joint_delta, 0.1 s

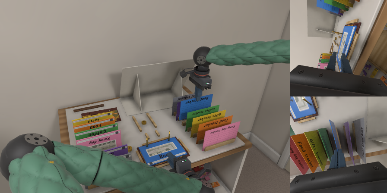R joints 118 36 -122 87 112 -76 -48, 885 -235 159, 1 0 -100, 100 0 1, 0. L joints 97 25 -122 132 3 -101 29, 682 10 50, 98 0 -20, -20 0 -98, 16. Torso joints 530. Base. Camera 151 321 702, 80 -31 -52, -37 -93 -1

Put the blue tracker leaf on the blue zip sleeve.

R530488511517496502531499 L538537535535587535471500 B500500500
